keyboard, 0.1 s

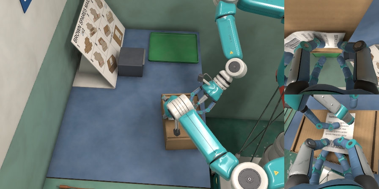R 199 944 719, -67 66 -34, 31 66 68, 20, tips 0 -15 123, 14 0 123, 0 19 122, -18 0 125. L 118 946 724, -2 78 62, -69 44 -57, 38, tips 0 25 122, 26 0 123, 0 -26 123, -26 0 123. Base. Camera 1821, 0 77 64, 100 0 0

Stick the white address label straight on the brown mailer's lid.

R> d4 r1 w1 x1 thumb 0 -1 0 index 2 0 0 middle 0 -2 1 L> z12
